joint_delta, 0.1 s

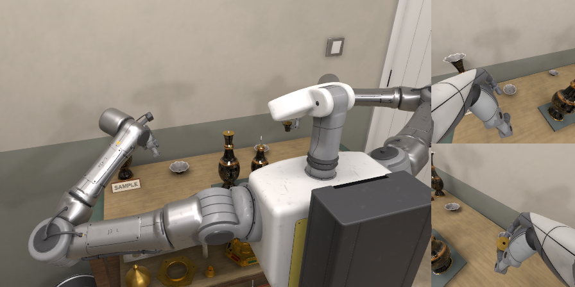R joints 79 82 -71 123 84 -47 55, 622 -223 998, -9 32 -94, 96 27 0, 15, tips 16 29 122, 18 72 123, 7 49 67, -11 46 60. L joints 22 74 8 133 85 -76 62, 530 318 1035, 0 -50 -87, -100 0 0, 30, tips 14 -19 122, 16 -83 124, 7 -47 80, -11 -44 71. Torso joints 605. Base. Camera -466 381 1593, 85 -23 -48, -27 -96 -3

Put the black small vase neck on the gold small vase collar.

R526484517543491471565485t500506499i501494498m500499501r500500500 L499500500500500500500501t499500500i500500500m500500500r500500499
